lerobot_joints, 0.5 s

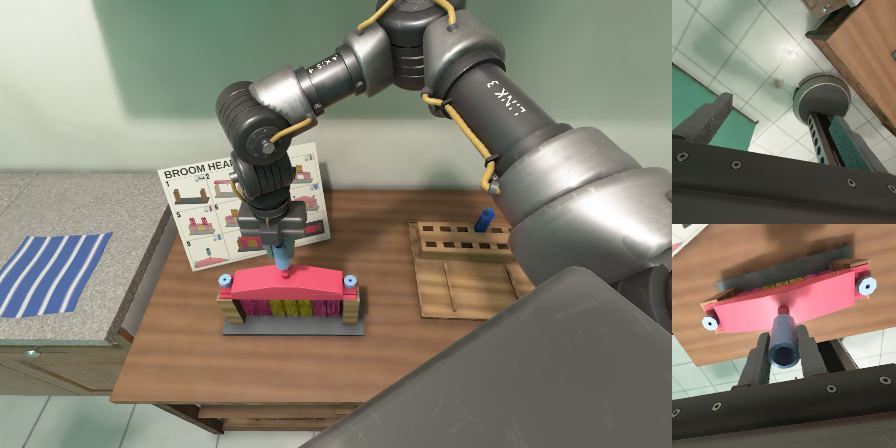R joints 101 17 -112 107 -69 5 29, 485 -126 294, 0 0 -100, -51 -86 0, 28. L joints -23 128 22 114 -69 29 135, 420 473 478, 0 0 -100, 0 -100 0, 110. Torso joints 917. Base. Head -30 50. Camera 117 -38 808, 56 -32 -77, -50 -87 0
{"right_j1.pos": 100.8, "right_j2.pos": 16.9, "right_j3.pos": -111.9, "right_j4.pos": 106.5, "right_j5.pos": -68.9, "right_j6.pos": 4.8, "right_j7.pos": 29.5, "right_grip.pos": 25, "left_j1.pos": -23.4, "left_j2.pos": 127.9, "left_j3.pos": 22.2, "left_j4.pos": 114.0, "left_j5.pos": -69.0, "left_j6.pos": 28.5, "left_j7.pos": 134.6, "left_grip.pos": 100, "t1.pos": 916.6, "forward.pos": 0.0, "left.pos": 0.0, "turn_left.pos": 0.0, "pan.pos": -30.0, "tilt.pos": 50.0}

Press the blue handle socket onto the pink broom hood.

{"right_j1.pos": 98.1, "right_j2.pos": 16.4, "right_j3.pos": -114.3, "right_j4.pos": 104.6, "right_j5.pos": -66.6, "right_j6.pos": 2.3, "right_j7.pos": 27.9, "right_grip.pos": 0, "left_j1.pos": -23.4, "left_j2.pos": 127.8, "left_j3.pos": 22.2, "left_j4.pos": 114.1, "left_j5.pos": -68.9, "left_j6.pos": 28.4, "left_j7.pos": 134.6, "left_grip.pos": 100, "t1.pos": 917.8, "forward.pos": -0.1, "left.pos": 0.0, "turn_left.pos": 0.0, "pan.pos": -29.9, "tilt.pos": 50.0}
